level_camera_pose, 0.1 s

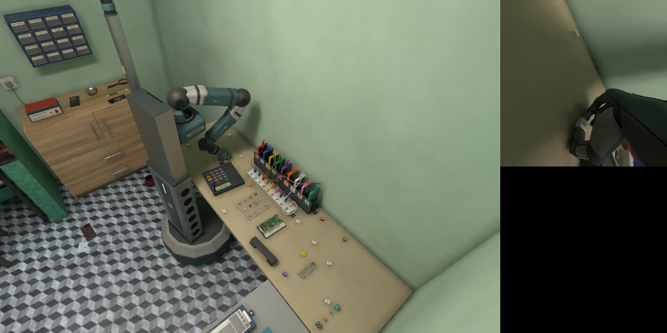R -140 1249 1217, 23 95 -23, 71 0 71, 10, tips 17 29 106, 18 64 108, 6 44 74. Base. Camera 1249, 1 73 69, 100 -1 0
R465812554523595477571500571010t500500500i500500500m500500500 B500500500

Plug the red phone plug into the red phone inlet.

R465812554523595477571500571007t500502499i501496498m500500498
